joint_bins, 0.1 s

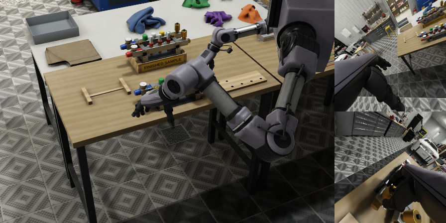R joints -25 47 113 62 -50 -35, 339 -386 112, -1 -1 -100, 73 68 -2, 34, tips 15 22 124, 23 71 126, 5 72 125, -11 40 66, -27 38 59. L joints 23 63 119 80 -86 -3, 480 399 458, 0 0 -100, -82 57 0, 96, tips 15 12 123, 26 -105 124, 5 -106 125, -16 -106 122, -40 -102 103. Torso joints 704. Base. Camera 334 1490 1335, 8 -79 -61, -99 -10 -1

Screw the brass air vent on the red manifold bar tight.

144 122 117 139 96 89 67 128 130 128 128 126 128 128 126 128 128 128 128 128 128 128 128 128 128 128 128 128 255 128 128 128 128 128 128 128 128 128 128 128 128 128 128 128 128 128 128 128
